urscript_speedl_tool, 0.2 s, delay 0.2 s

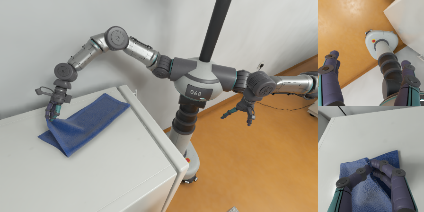R -339 453 357, -21 65 -73, -79 32 52, 0, tips 0 -4 94, 8 5 96, -8 5 96. L 340 431 389, 0 100 0, -98 0 20, 83, tips 0 50 96, 8 -49 97, -8 -49 97. Camera 537, 7 70 71, 100 -9 0

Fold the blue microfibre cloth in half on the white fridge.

speedl(in_tool([-0.020, 0.080, 0.098, 0.08, 0.08, 0.10]), a=5) # right
rq_move(254) # right
set_thumb([0.000, 0.000, 0.000]) # right
set_index([0.000, 0.000, 0.000]) # right
set_middle([0.000, 0.000, 0.000]) # right
speedl(in_tool([0.000, 0.000, 0.000, 0.00, 0.00, 0.00]), a=5) # left
rq_move(0) # left
set_thumb([0.000, 0.000, 0.000]) # left
set_index([0.000, 0.000, 0.000]) # left
set_middle([0.000, 0.000, 0.000]) # left
